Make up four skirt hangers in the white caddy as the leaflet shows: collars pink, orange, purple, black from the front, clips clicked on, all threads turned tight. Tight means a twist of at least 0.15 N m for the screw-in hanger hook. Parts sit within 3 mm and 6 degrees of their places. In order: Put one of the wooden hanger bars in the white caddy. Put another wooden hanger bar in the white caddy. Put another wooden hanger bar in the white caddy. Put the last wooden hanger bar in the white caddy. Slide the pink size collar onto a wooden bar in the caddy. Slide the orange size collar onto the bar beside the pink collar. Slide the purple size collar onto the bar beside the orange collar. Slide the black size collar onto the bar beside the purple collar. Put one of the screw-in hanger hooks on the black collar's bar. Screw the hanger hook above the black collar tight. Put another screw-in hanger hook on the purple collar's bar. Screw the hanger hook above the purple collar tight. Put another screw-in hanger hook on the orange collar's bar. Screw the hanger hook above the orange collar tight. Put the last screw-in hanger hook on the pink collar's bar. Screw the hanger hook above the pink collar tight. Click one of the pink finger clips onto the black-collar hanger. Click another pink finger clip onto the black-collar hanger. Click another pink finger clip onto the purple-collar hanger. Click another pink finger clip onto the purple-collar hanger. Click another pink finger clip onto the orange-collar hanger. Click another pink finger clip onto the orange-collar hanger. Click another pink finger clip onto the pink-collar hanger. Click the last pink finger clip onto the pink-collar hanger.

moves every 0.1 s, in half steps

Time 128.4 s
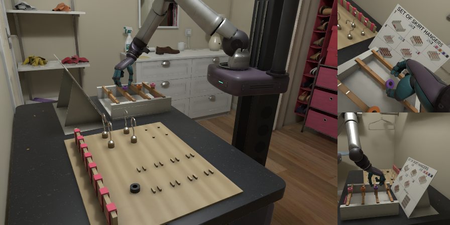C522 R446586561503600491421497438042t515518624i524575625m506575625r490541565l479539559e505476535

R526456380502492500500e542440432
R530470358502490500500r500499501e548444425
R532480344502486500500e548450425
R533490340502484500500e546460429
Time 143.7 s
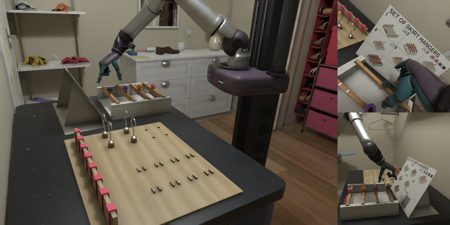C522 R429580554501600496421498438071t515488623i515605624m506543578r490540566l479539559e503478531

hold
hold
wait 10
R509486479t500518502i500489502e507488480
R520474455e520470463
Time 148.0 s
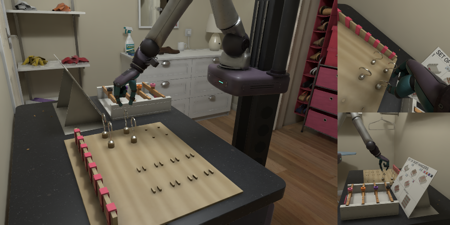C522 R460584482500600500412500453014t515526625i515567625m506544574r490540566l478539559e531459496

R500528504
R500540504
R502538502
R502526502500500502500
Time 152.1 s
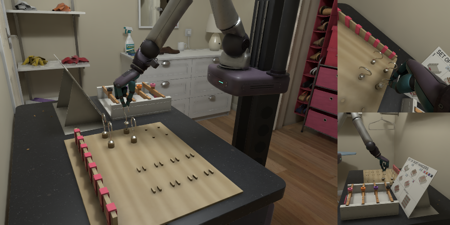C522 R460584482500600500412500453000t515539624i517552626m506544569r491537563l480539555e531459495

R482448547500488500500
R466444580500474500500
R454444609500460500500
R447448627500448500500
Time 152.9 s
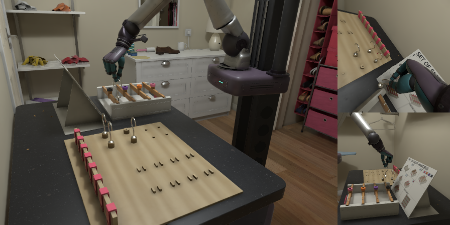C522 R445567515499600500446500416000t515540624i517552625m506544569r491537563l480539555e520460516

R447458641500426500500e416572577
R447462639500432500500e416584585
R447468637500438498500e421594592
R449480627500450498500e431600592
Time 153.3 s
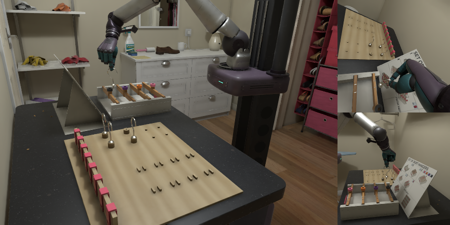C522 R435561539500600500484500401000t515540624i517552625m506544569r491537563l480539555e507473529

R456494611500462500500e442598585
R470512578498478500500
R482524545
R493522520
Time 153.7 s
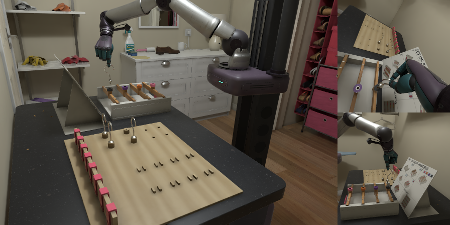C522 R429562554500600499501499400000t515540624i517552625m506544569r491537563l480539555e499487542

hold
hold
hold
hold
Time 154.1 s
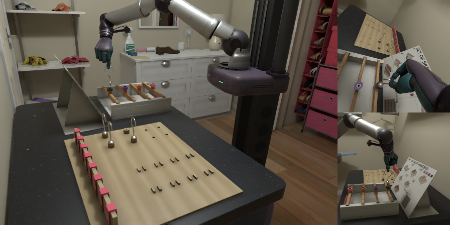C522 R428563555500600499502499400000t515540624i517552625m506544569r491537563l480539555e498489543

hold
R502498498
R504498496
hold
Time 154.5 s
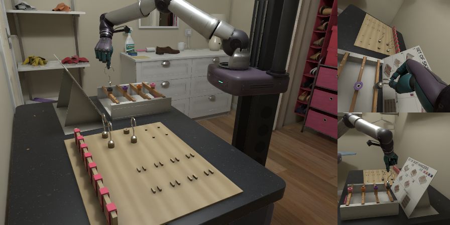C522 R428563555500600499501499400000t515540624i517552625m506544569r491537563l480539555e498489542

hold
hold
hold
hold
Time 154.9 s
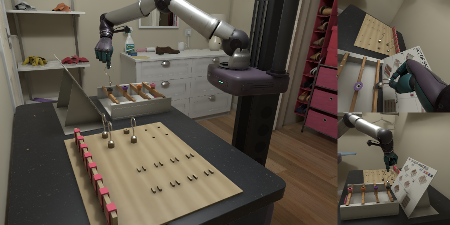C522 R428563555500600499501499400000t515540624i517552625m506544569r491537563l480539555e498488542

hold
hold
R500504500500502500500
R498510502500504500500
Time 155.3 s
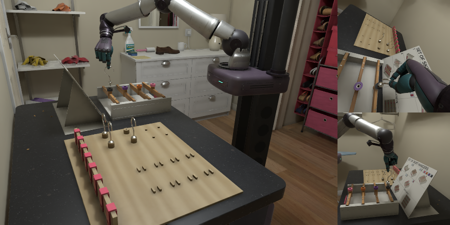C522 R428564555500600499501499400000t515540624i517552625m506544569r491537563l480539555e498488542

R498514502
R500516500
R502514500
R502512498
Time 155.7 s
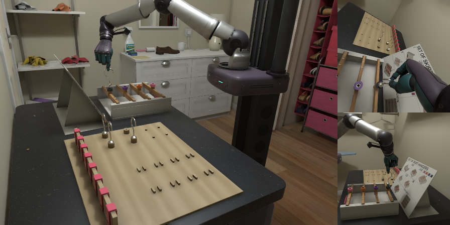C522 R428566555500600499500499400000t515540624i517552625m506544569r491537563l480539555e498490543

R502510500
R502508500
R502508500
R502506500
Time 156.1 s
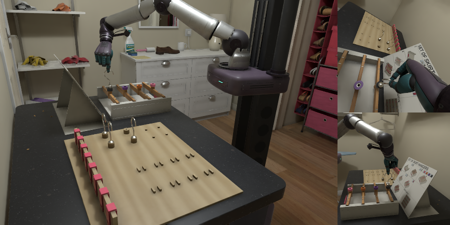C522 R428568555500600499500499400000t515540624i517552625m506544569r491537563l480539555e497491543

R502504498
hold
hold
R502498500
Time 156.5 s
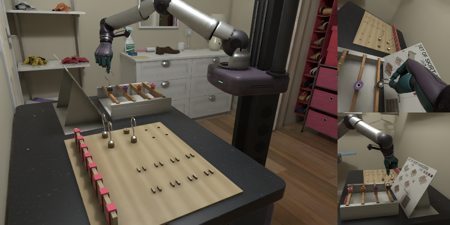C522 R427569555500600499500499400000t515540624i517552625m506544569r491537563l480539555e497491543

hold
hold
Rt501505499i501495499
Rt499500500i500499500
Rt500498500i500502500
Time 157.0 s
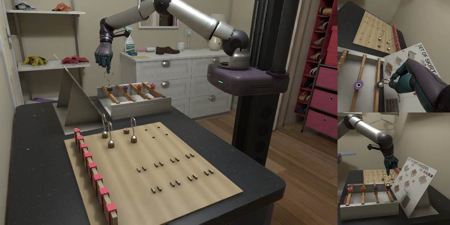C522 R427569555500600499500499400000t514538625i517553626m506544569r491537563l480539555e497491543

Rt500496499i499504499
Rt501491499i499513499m500500501r500501501l500500501
Rt501490499i498517499m500500503l500500502
Rt500494500i498510499m500500502
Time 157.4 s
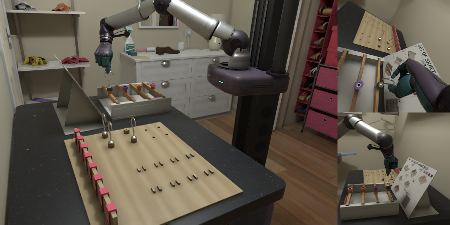C522 R427569555500600499500499400011t515529624i516566625m506544570r491538564l479539556e497491543

Ri499502500m500500502r500501501l500500502
R502500498504502500500m500500502
R504502498508504500500r500501501l500500502
R504506498514508499500m500500502r499501501
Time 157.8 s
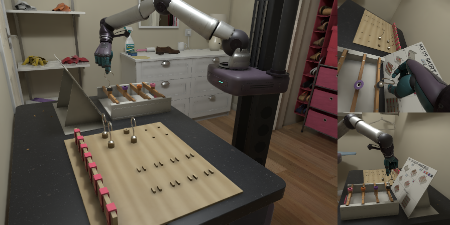C522 R427569555500600502498502400011t515528624i515565625m506544572r491538565l479539558e497490542

R504510496522512499500m500500502
R504514496532516496500r500501501
R504516494542520496500r500501501
R504518494546522496500e504482420
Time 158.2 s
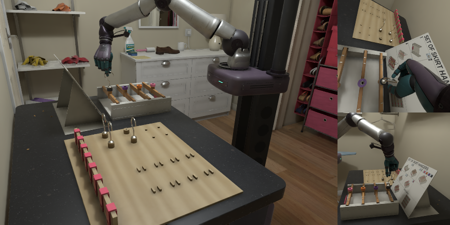C522 R428572555504598520489520403011t515529624i515565625m507543574r490539566l479539559e498486534

R504520494546522496500e502490418
R502514496536532494500e500498430
R502508500522552495500e501498452
R500502502510582497500e504494464
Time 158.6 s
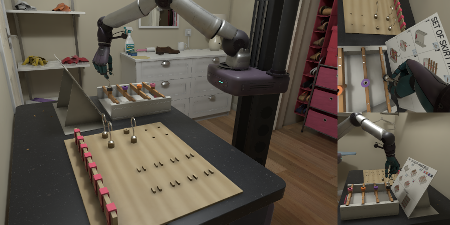C522 R428574555514592536469539413011t515529624i515565625m507543574r490540566l479539559e498485523

R498500504502612500500
R498498502500634502500
R498498504500644502500e507500446
R500498504500648502500
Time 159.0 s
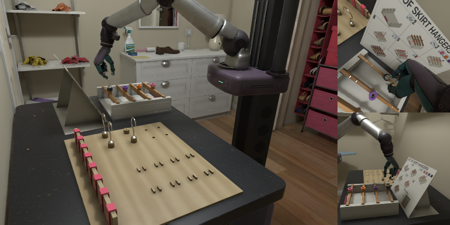C522 R429574555535592517418539459011t514528624i515565625m507543574r490540566l479539559e500483516

R500498506500648500500
R500498506500648500500t501503499i500497499e502526428
R502498506500648500500t502508498i501493498m500500497r500501498l500500498
R502498506502648500500t501509498i501492498r500500497e496550424
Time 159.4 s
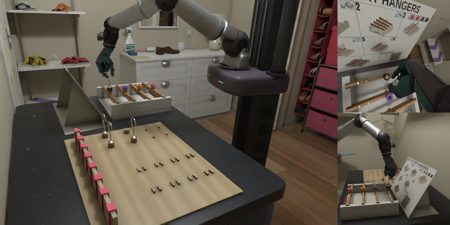C522 R429574555536592484415540536005t515532623i516561624m507543572r490540565l479539558e500487505

R504498504502648500500t501505499i500497499m500500497r500500497l500500497
R504498504502648500500i500499500m500500497r500500497
R506498504500650502500m500500497r500500497l501501498e489566452
R506498504500650500500m500500497r500500497l501501498
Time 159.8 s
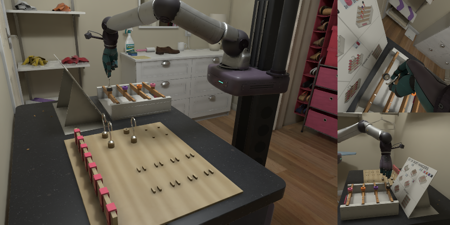C522 R428574554511592462472539588001t515535623i516559624m507544569r490540561l479540555e499496495

R506500502500650500500m500500497r500500497l500501498
R506500500500638500500t500499501i499501501r500501498l500500498
R506500502500618500500l500500499e484540505
Rt500498501i499502501m500500501r500502500
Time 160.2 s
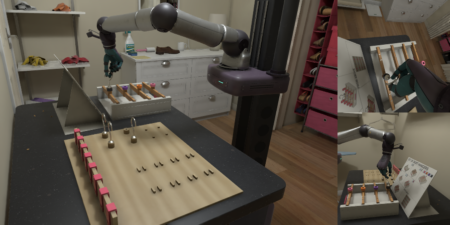C522 R428574554482592465541539582003t514533624i516560625m507544566r490541559l479540553e497504492

R502500504500506498500t501498500i500502500r499501501l500500502
R500492502500442498500t501498500i500502500m500500503r500500502
R498478502500392500500i500502500r500499503l500499503
R496464500500364500500t500497501i499504501m499500503e518440507
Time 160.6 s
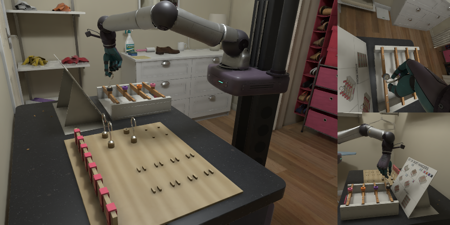C522 R428572554495592461512539591007t515531624i516562625m507544569r490541562l478540556e498502493

R498456500500352500500r500500502e521432517
R498454500500348500500m500500502r500500502l500500502e522428529
R498452498500348500500m500500502r500500502e520424543
R498458496500348500500m500500502r500500502e519428553
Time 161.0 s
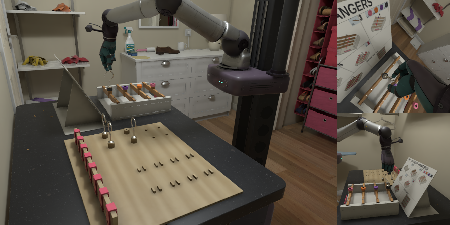C522 R429565554527592471438540568011t515529625i515565626m506543572r490541564l478540558e501490497

R498468496502348502500m500500502r500500502l500500501e515438561
R500482496500348502500m500500502e510452568
R500490496500346502500l501500501e506464570
R502494496500346502500e500476570
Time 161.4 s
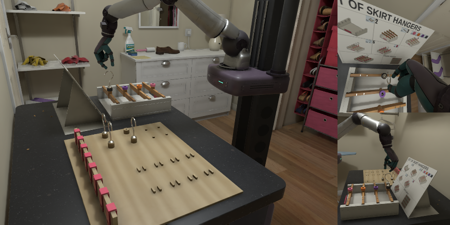C522 R429562554540592503408540494011t515529625i515565626m506543574r490541566l479539559e503481508

R504496496500348502500
R506506496500348500500
R506518498500348500500e485512553
R506536498498358500500e478526543
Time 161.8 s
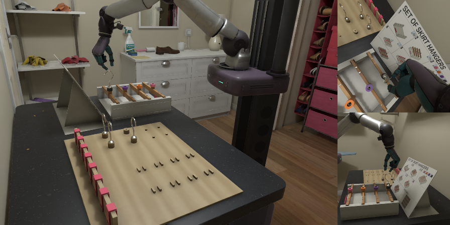C522 R429564555523592533447540426011t515529625i515565626m506543574r490541566l479540559e502479518

R504552500498378500500e476534531
R504552500498412500500
R504534502
R504514502500480500500
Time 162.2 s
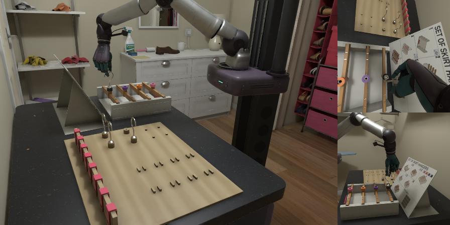C522 R428571555505592539488539409011t515529625i515565626m506543574r490541566l479540559e499484522

hold
hold
hold
R500512500500530500500
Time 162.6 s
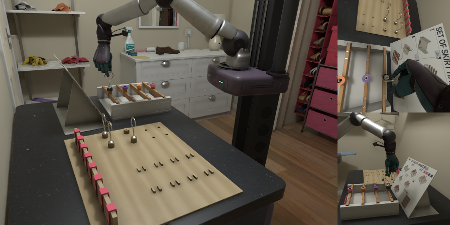C522 R428571555505592539488539409011t515529625i515565626m506543574r490541566l479540559e499484522

R500520500500562500500
R500520502500600500500e501502476
R498510502500626502500e504498464
R498502504500644502500e507498452
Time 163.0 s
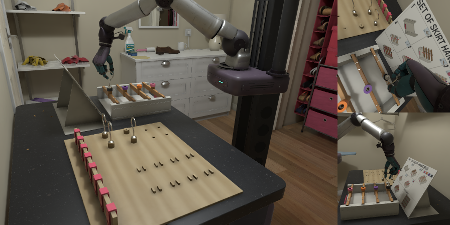C522 R429574555526592530440540430011t514529625i515565626m506543574r490541566l479540559e499484519

R498498504500650502500
R500498506500652502500i500499500
R500498506500652502500e502518430
R502498506500652502500t501500500
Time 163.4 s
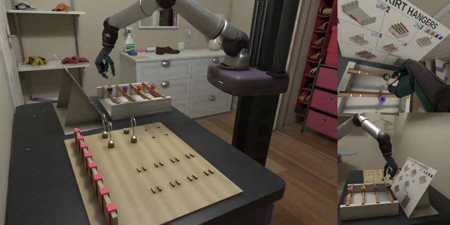C522 R429574555539592499408539502011t514528625i515565626m506543574r490541566l479540559e500485510

R504498506500652500500
R504498506500652500500e494552428
R504498506500652500500t502501499
R504500504502652500500
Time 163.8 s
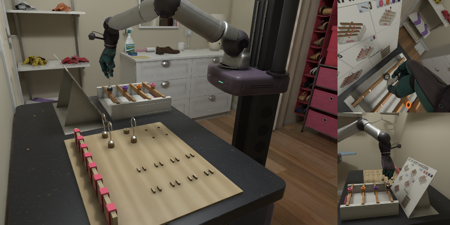C522 R429574554524592469443539572010t515529624i515565626m506543574r490541566l479540559e500492498

R506498504502654500500e490564458
R506498502500654500500
R506498502500650500500i500500499e483560489
R506500502500632500500
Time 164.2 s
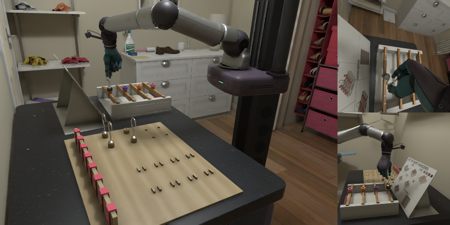C522 R428574554491592462520539590010t515529624i515564625m506543574r490541566l479540559e498502492

R506500502500602500500
R504500502500540500500t500501501
R502496504500474498500i499501501e500496502
R498484502500414498500
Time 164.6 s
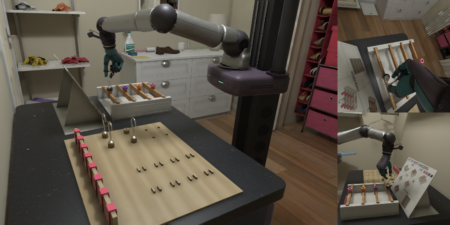C522 R428574554485592465536539585010t515529625i515565625m506543574r490541566l479540559e497505492

R496470502500376500500i500500501e514454503
R496460500500358500500e519436511
R498456500500350500500t500499500e519430523
R498454498500348500500e520424537
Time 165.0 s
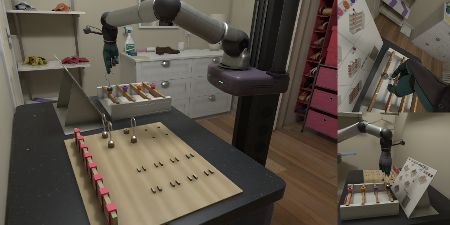C522 R428568554516592464464539584010t515529625i515565626m506543574r490541566l479540559e500496494

R498454498500348500500e521424549
R498462498500348502500e517430559
R500474498500348502500e514442565
R500486496500346502500e508458568
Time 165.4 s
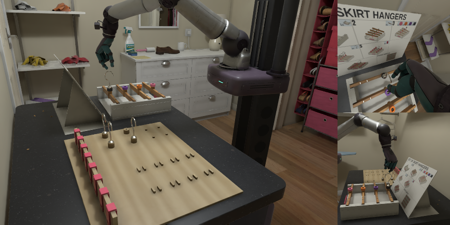C522 R429562555538592489412540525011t515529625i515565626m506543574r490541566l479540559e503484503

R502494494500346502500e502470568
R502496494500346502500
R504500496500348502500
R506512498500348500500e489506557
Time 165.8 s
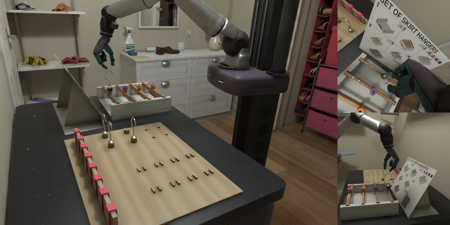C522 R429562555532592523425540447011t515529625i515565626m506543574r490541566l479540559e503479514

R506526498500352500500e482520547
R506544498498368500500e478530537
R504558500498398500500e477534527
R502556502498460500500
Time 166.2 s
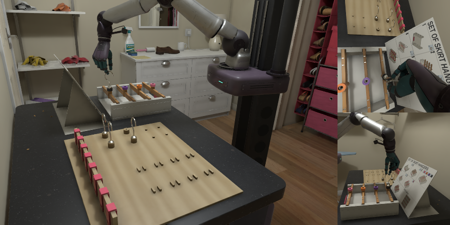C522 R428570555509592538479539411011t515529625i515565626m506543574r490541566l479540559e500483521

R500546502500526500500
R500526502500586500500
R500512502500624502500e504498464
R498502504500644502500e505498452
